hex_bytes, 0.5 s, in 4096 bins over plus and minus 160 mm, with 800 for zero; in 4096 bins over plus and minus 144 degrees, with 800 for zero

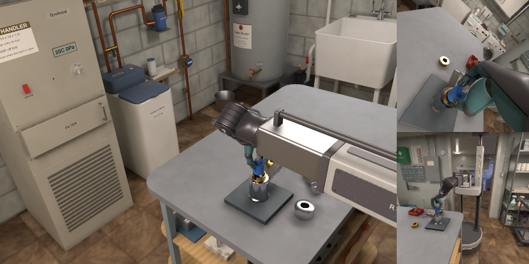R 127 643 845, 0 100 0, 78 0 63, 27, tips 15 26 122, 24 68 123, 7 68 123, -8 28 64, -17 31 56. Camera 1678, -5 53 85, 100 9 0

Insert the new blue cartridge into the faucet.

7F98068707F77F5807DF1800800800800800800800800800800800800800800800
